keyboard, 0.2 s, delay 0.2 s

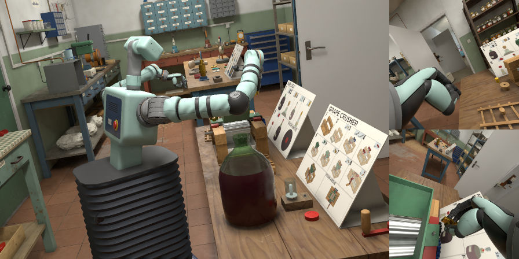R 222 385 1827, -19 98 11, 46 -1 89, 10, tips 13 27 104, 20 50 105, 5 50 105. L -112 380 2215, 47 86 -21, -85 37 -37, 0, tips 18 -37 67, 15 -39 104, 5 -37 62. Base. Camera 1409, -4 27 96, 99 15 0

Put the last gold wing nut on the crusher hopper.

R> a6 f21 w3 x10
